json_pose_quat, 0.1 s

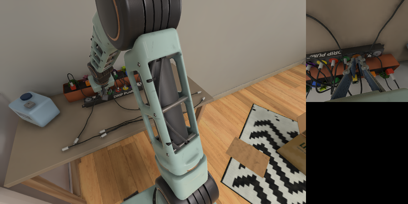R 622 104 849, 55 8 -83, -16 99 -1, 11. Base. Camera -8 100 1347, 63 -30 -71, -43 -90 0
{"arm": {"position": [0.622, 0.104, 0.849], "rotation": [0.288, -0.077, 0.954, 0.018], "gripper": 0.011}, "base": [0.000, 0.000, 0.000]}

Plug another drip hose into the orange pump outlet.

{"arm": {"position": [0.621, 0.106, 0.841], "rotation": [0.280, -0.017, 0.960, 0.003], "gripper": 0.000}}
